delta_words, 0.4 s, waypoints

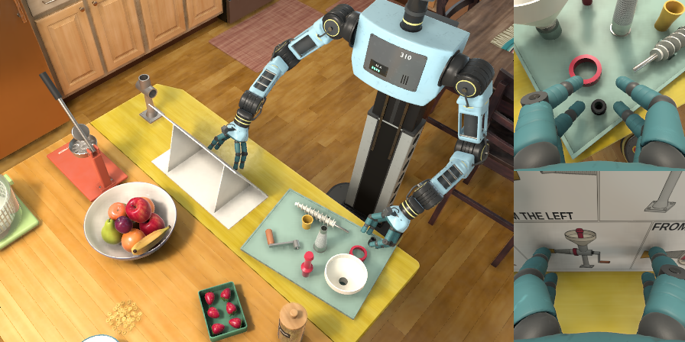R -99 1309 1141, -40 82 -41, -71 0 70, 112, tips 19 -66 131, 19 67 131, -19 66 131, -19 -66 131. L 378 1310 801, -66 71 -24, -33 0 94, 38, tips 19 27 131, 19 -27 131, -19 -27 131, -19 27 131. Base. Camera 1360, 1 77 63, 100 -1 0

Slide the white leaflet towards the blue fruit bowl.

R left 31 near 31 tipaway 0t500501500i500499501m500500500r500500500 L left 2 down 1 tipaway 0 open 1t500500500i500499500m500499500r500501500 B500500500
